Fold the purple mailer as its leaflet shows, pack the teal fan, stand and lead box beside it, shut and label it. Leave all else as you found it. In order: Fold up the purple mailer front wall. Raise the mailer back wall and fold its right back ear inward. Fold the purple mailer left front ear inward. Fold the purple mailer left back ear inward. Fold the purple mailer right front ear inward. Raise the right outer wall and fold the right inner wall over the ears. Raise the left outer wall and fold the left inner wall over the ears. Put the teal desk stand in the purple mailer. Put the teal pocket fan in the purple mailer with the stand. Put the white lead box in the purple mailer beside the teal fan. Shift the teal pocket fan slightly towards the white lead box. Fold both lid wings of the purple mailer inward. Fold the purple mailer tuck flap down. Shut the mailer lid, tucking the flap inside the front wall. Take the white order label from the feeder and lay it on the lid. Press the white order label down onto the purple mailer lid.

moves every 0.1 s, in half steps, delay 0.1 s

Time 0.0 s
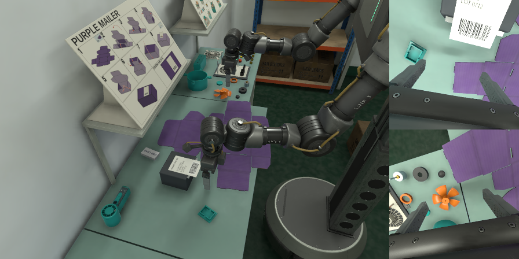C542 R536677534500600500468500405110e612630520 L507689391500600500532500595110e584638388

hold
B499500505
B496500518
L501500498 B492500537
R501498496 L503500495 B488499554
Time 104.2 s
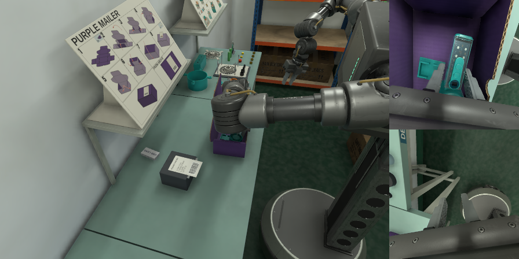C542 R612693544477597504597522513030e667599583 L538703457503598521595504468038e520613388

hold
hold
L501500498
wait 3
L501474498
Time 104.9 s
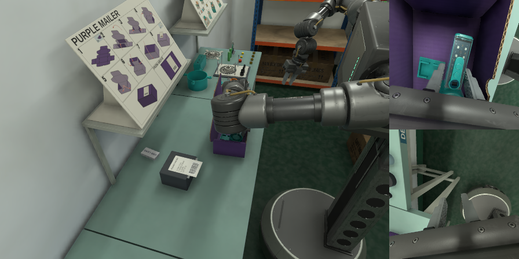C542 R612693544477597504597522513030e667599583 L538703457503598521595504468038e520613388

L501444498
L500410500
L502398497503498499503
L504404473516488498500e482444434
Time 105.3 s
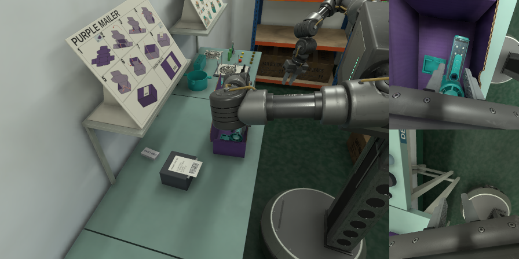C542 R612693544478597504597522513030e667599583 L538694457503598521595504468038e518606387

L507422444529476496507
L504436413543464493500
L495444397551458489504
L480448390551454486500
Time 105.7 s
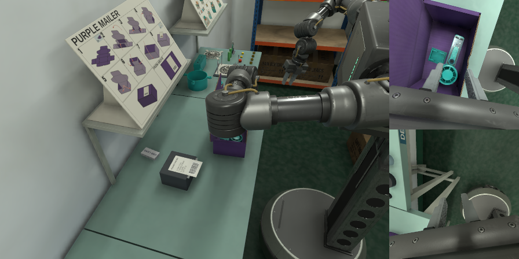C542 R612693544477597503597522513030e667599583 L539677448501593538598506483045e515600366

L467448393547456484505
L448448399543456483500
L433450406537458481505
L414456410531458480500e593482370
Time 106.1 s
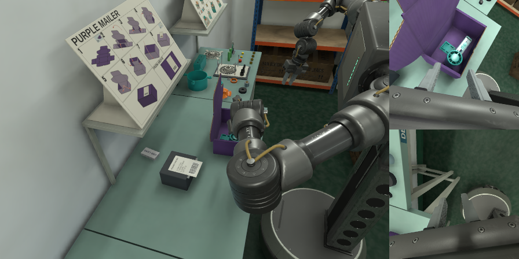C542 R612693543477597504597522513030e667599583 L532666426493576565599496514054e529605320

L400464420526458479505e575476408
L386476432520458482500
L379488450512458482505
L371502466506456485500
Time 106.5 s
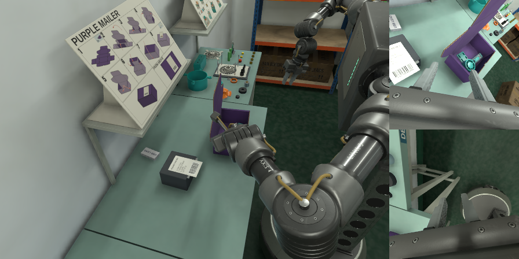C542 R612693543477597504597522513030e667599583 L514658410483565574589478540064e544602300

L369516483500456486500
L371532502494456491500
L381544516490458493500e442516572
L398548525486464495500e442518579
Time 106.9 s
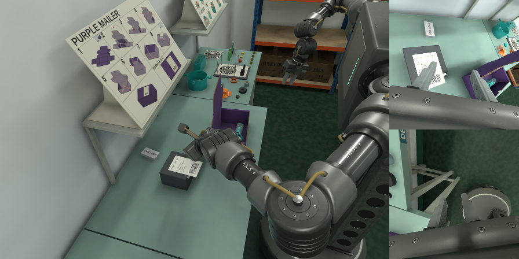C542 R612693544477597504597522513030e667599583 L491660406470565569573469561069e539603305

L414546531487468498500e447514578
L429546534487472501500
L438548535486474503500
L445550538486476503500
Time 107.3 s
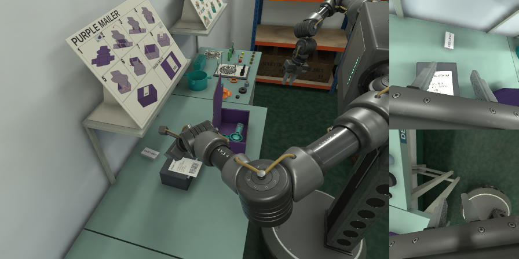C542 R612693544477597504597522513030e667599583 L469670411456572553554474580069e529606320

L449550540487478505500
L450552541487478505500
L454552543487480505500
L458552544487480505500
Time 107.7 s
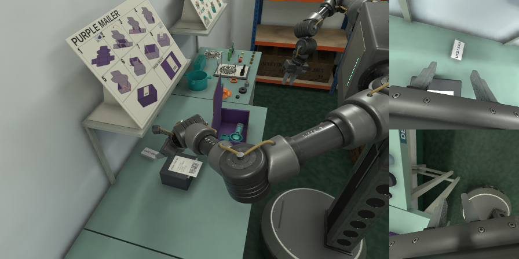C542 R612693544477597504597522513030e667599583 L458680419447575540541482589069e523612336

L461554546486480507500e484526602
L463556547486480507500
L465554549486482507500
L466556547486482507500
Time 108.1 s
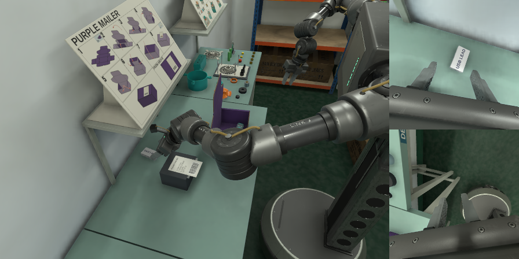C542 R612693544477597504597522513030e667600583 L450691427440576525529491595069e519617356

L469552546487484508500
L481532531491488506500
L495512514
hold
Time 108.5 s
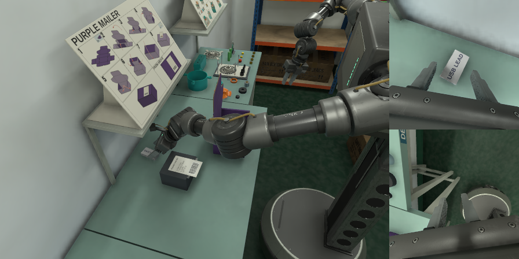C542 R612693544478597504597522513030e667600583 L444700435435575513519499598069e521624377

hold
hold
hold
L501500503
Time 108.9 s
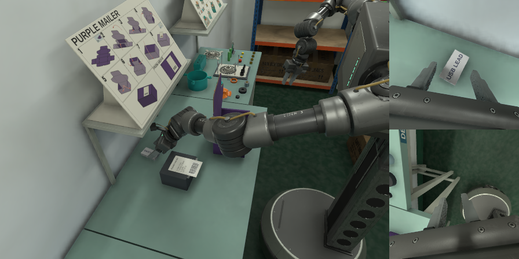C542 R612693543477597504597522513030e667600583 L444700435434574511517500598069e521624377

L501500503
L501500503
hold
hold
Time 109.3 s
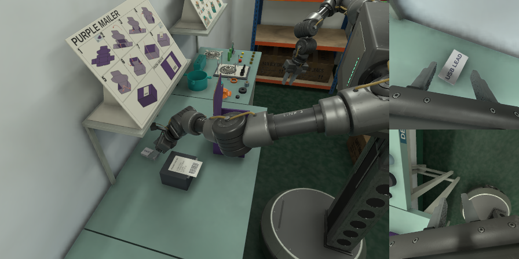C542 R612693544477597504597522513030e667600583 L444701436434574511517500598069e521624378

hold
L484514502500500500496
L472526503500500500488
L473532504
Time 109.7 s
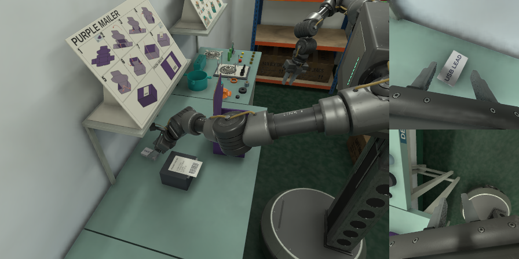C542 R612693544477597504597522513030e667600583 L442702436434574512517500598061e522624379

L483526503
L494516501
L498504499
hold
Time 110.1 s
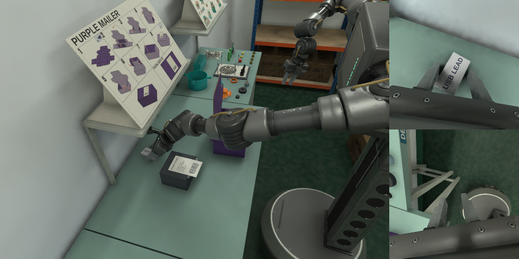C542 R612693544478597504597522513030e667600583 L439707437434574511518500598057e525628387

hold
hold
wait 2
L499498497
hold
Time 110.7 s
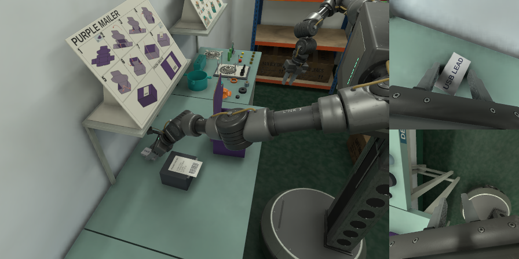C542 R612693544477597504597522513030e667600583 L439707437434574511517500598057e525628387

hold
L500500500
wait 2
L500500500500500500497
L500500500500500500496
hold
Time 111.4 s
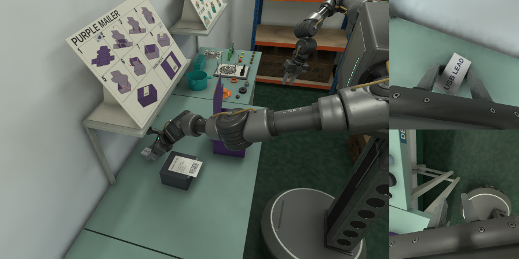C542 R612693544477597504597522513030e667600583 L439706437434574511517500598057e524628387

hold
L501500498500500500497
hold
L498500499500500500497
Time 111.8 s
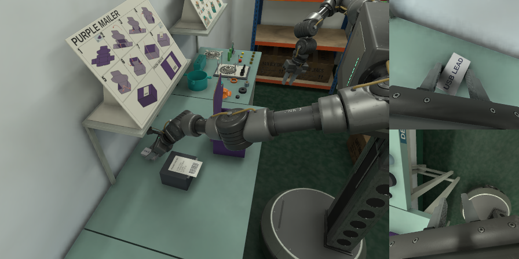C542 R612693544477597504597522513030e667600583 L439706437434574511517500598050e524628387

L500500500
L500500500500500500497
hold
L500500500500500500497
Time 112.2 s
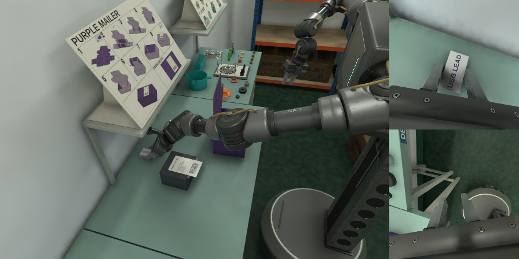C542 R612693544477597504597522513030e667600583 L439707436434574511517500598044e524628387

hold
L500500500500500500497
hold
hold
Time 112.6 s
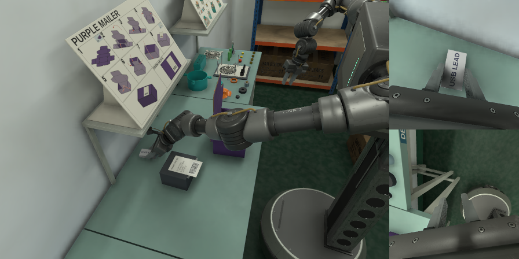C542 R612693544477597504597522513030e667600583 L439707437434574511517500598039e524628387

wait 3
L514482497
L526462494e479472442
L535444480506504499500e472460409
L539438468509510497500
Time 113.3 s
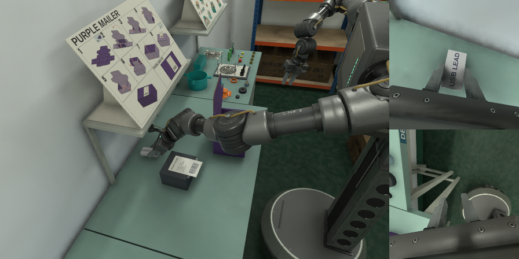C542 R612693544478597504597522513030e667600583 L442702436434574512518500598039e522625382

L539432457512514496500
L540428455513516495500
L544426453513518495500
L550420452515520496500
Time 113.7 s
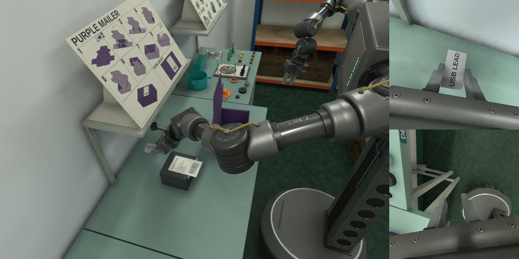C542 R612693544478597504597522513030e667599583 L450688428438574524527492596039e519618359

L558414450518522495500e519454375
L568408450519522496500e528450377
L578406454519524496500
L586410462519524496500
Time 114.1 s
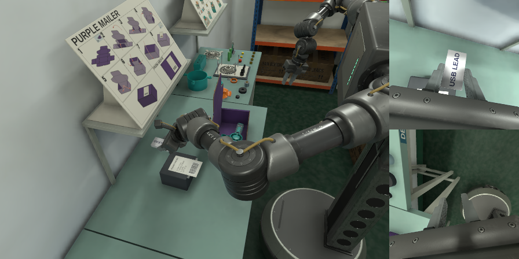C542 R612693544477597504597522513030e667600583 L462672418444572541540480590039e523609335

L592414471518526498500
L600416481517526500500
L608424494514526500500
L614434507512524501500
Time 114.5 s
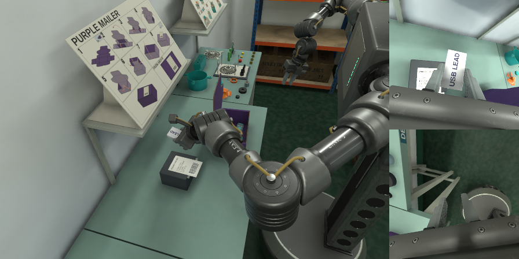C542 R612693544477597504597522513030e667600583 L480655412453566558554470579039e532603315

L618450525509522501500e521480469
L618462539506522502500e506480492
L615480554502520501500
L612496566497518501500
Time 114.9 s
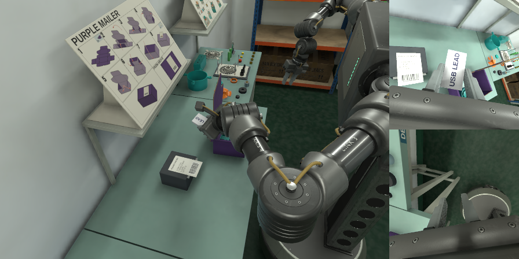C542 R612693544477597504597522513030e667599583 L504645417461563568565467568039e536599308

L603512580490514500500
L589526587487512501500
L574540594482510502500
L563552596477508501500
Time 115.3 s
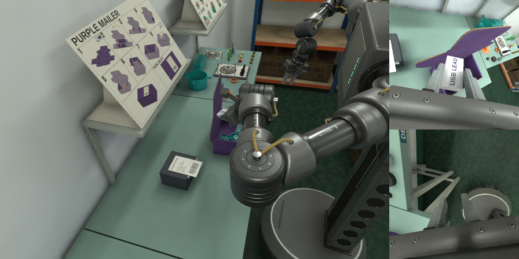C542 R612693544477597504597522513030e667600583 L523648433467567567572471564039e526598324

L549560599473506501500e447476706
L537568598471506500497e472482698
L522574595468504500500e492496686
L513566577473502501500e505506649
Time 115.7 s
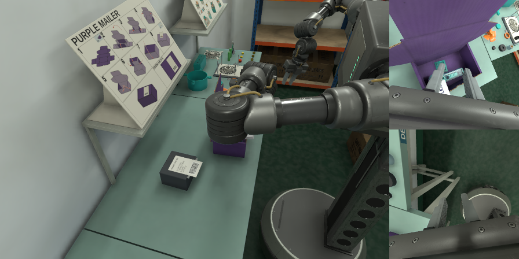C542 R612693544478597504597522513030e666599583 L533661453470578555575484564038e515595362

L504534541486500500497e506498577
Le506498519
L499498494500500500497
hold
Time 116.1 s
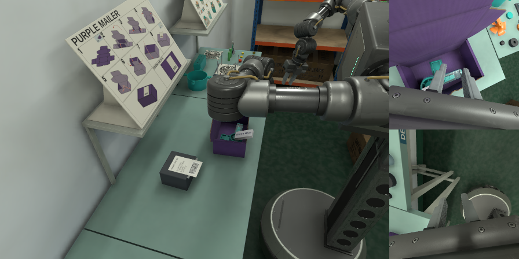C542 R612693544477597504597522513030e667600583 L533668460470583547575490566029e516595382

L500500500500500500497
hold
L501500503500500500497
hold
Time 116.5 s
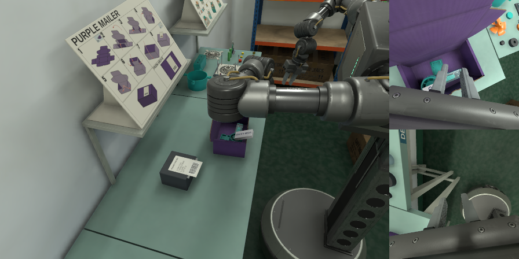C542 R612693544478597504597522513030e667599583 L533668460470583547575490566023e516595382

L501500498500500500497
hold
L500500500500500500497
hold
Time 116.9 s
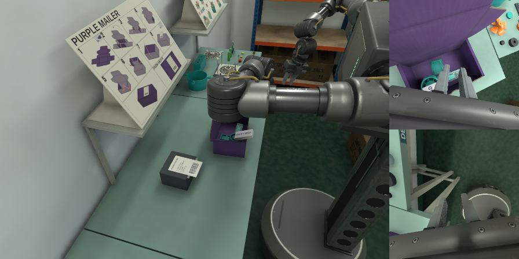C542 R612693544477597504597522513030e667599583 L533668460470583547575490566020e516595382

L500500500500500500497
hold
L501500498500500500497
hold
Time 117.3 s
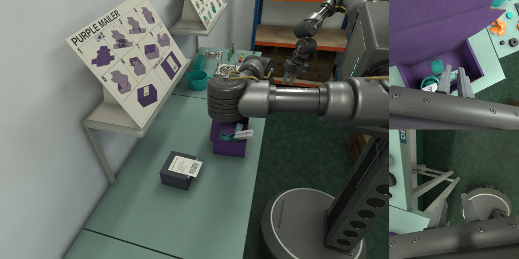C542 R612693544477597504597522513030e667599583 L533668460470583547575490566011e516595382

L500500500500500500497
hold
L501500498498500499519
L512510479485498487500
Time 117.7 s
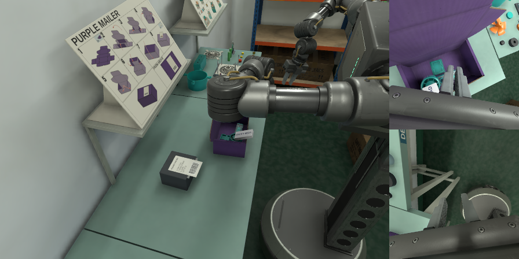C542 R612693544477597504597522513030e667599583 L533668460470583547575490566005e516595382

L523520455467496473540e500468514
Re500500500 L530526441457494464528e503454517
L531524436455492460535e505446521
L530524438455492460500e505462521
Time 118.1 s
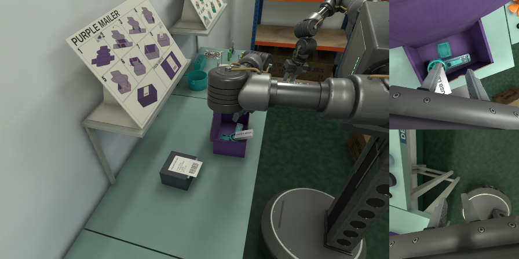C542 R612693544478597504597522513030e667599583 L538672452485595527571491570056e517590384

L527524443457490461506e506480523
L517534461464482464500e504506522
L501544481473474469495
L495544494481476478500
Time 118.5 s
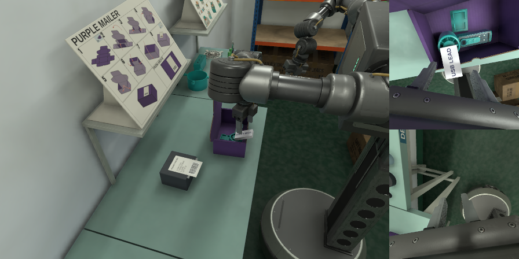C542 R612693544477597504597522513030e667599583 L542678442509600500562494578065e517586388

L494540498488480485495
L497534501495488494500
L500528500
L500516500500498500500
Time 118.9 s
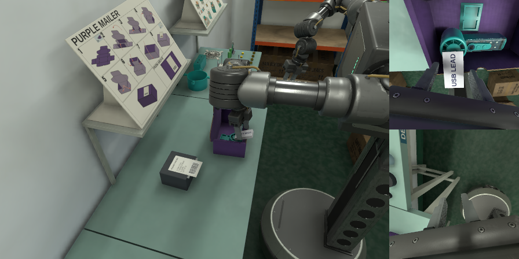C542 R612693544477597504597522513030e667600583 L541686442519598494551495586060e518593391

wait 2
L500500500
hold
L500500500500500500497
L500500500500500500496
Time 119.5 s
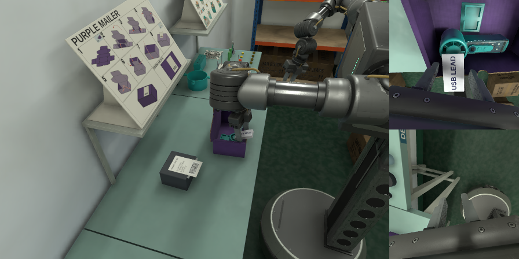C542 R612693544477597504597522513030e667600583 L541687442519598495551495586060e518595391

hold
hold
L500498500500500500497
hold
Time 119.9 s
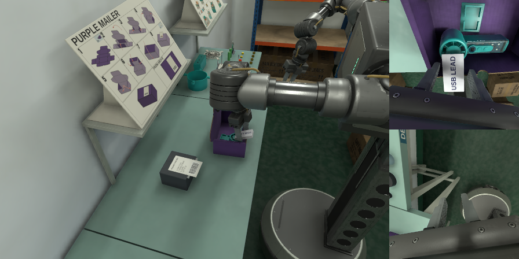C542 R612693544477597504597522513030e667600583 L541687442519598495551495586053e518595391

L500500500500500500497
hold
L500500500500500500497
hold
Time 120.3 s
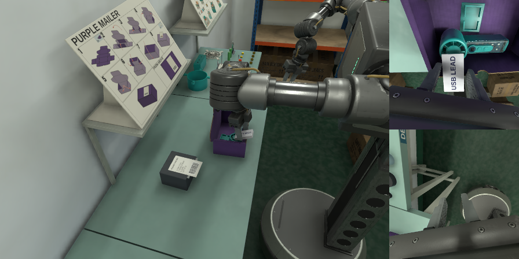C542 R612693544477597504597522513030e667600583 L541687442519598494551495586047e518595391

L500500500500500500497
L501500498
hold
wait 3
L496482507501510506500
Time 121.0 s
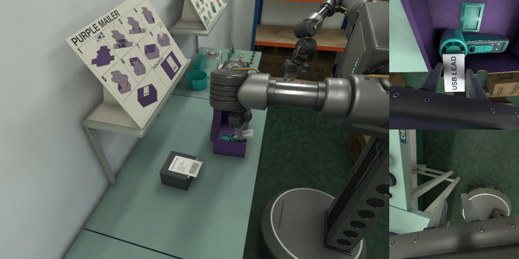C542 R612693544477597504597522513030e667600583 L541687442519598494551495586046e518595391

L488466518504520512500
L480468544508522520500
L477482566512516525500
L474492581514510529500e518478556
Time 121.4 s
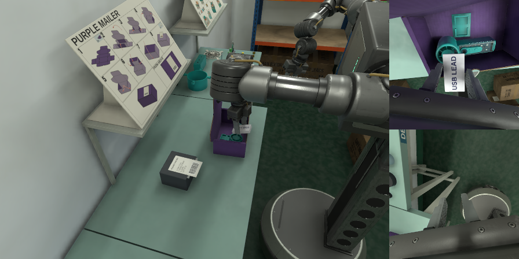C542 R612693544477597504597522513030e667600583 L538682448509600497561497579046e519590394

L473496583516508530500
L472506577514500529500
L473522571514492526500
L473538564513484521500
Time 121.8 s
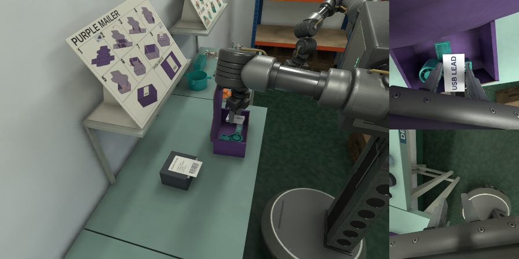C542 R612693544478597504597522513030e666599583 L533682464489599506563502578046e523588406

L473546557510480517500
L482534534508486510500
L492516512504494505500
hold
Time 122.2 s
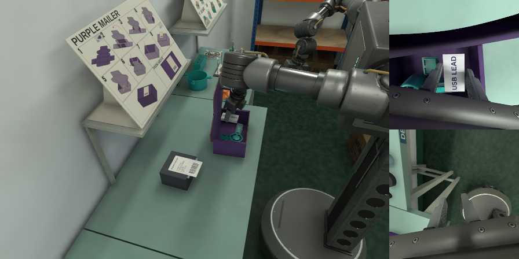C542 R612693544478597504597522513030e667599583 L529689473479597510555503584046e528594414

hold
hold
L499524502499494497500
L498546503498490496500
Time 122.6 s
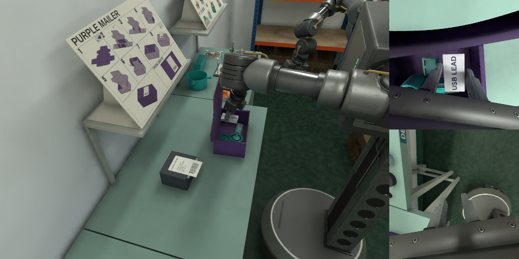C542 R612693544477597504597522513030e667599583 L529690473478597511554503584046e528595414

L497562501497488493500
L497558501499488494500e509558504
L498550499499490494500e509552504
L500538500499494497497e507536500
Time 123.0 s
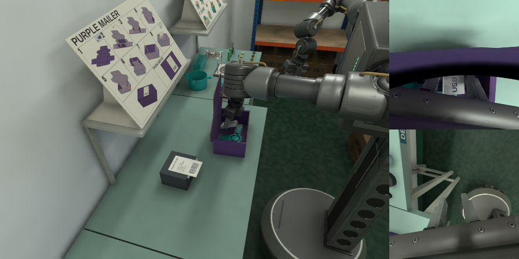C542 R612693544477597504597522513030e667599583 L528701474482598508547502588045e529604416

L499524502499498497500e506524499
L500520500499498497508e504524498
Le502516497
hold
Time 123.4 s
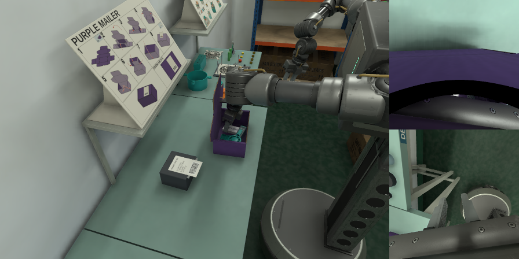C542 R612693544477597504597522513030e667599583 L528707474484598507545501589042e531610416

hold
hold
L500500500
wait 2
L501474498500504500500
